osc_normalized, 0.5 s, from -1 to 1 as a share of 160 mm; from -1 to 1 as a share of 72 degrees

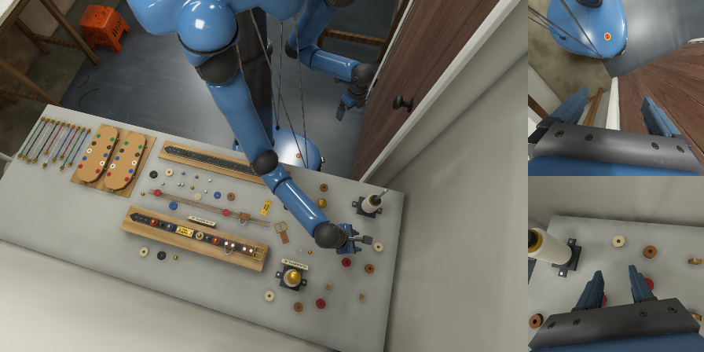R 653 -111 890, 32 48 -82, 83 -56 -1, 45. L 236 238 876, 0 0 -100, 0 100 0, 94. Base. Camera 607 -420 1953, -30 18 -94, 59 80 -4

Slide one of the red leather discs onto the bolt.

[0.249, -0.279, -0.271, -0.003, -0.001, -0.004, 0.05, 0.000, 0.000, 0.000, 0.000, 0.000, 0.000, -1.00, 0.000, 0.000, 0.000]
